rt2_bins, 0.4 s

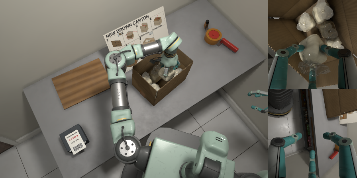R 518 -322 210, 11 63 -77, 92 22 32, 66, tips 0 -41 147, 36 21 147, -35 20 146. L 552 154 210, -5 -8 -100, 51 85 -9, 51, tips 0 35 146, 29 -17 146, -28 -16 146. Base. Camera -50 163 1252, 38 12 -92, 30 -95 0

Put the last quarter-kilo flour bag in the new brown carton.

0 128 128 128 128 128 128 135 128 128 128 128 128 128 128 128 128 126 125 79 128 128 128 190 128 128 128 128 128 128 128 128 128 128 128 128
